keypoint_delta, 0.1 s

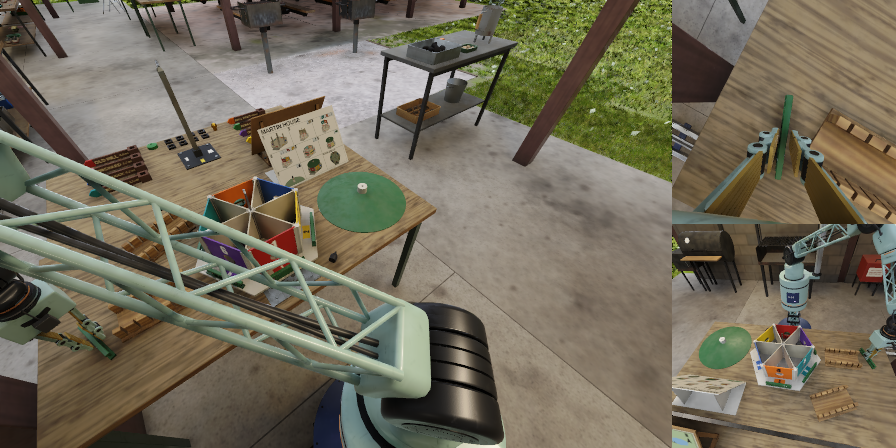R -734 805 261, 0 100 -1, 51 0 86, 23. Base. Camera 848, 0 74 67, 100 0 0

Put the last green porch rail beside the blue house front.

R500500500512500519488500481 B500500500
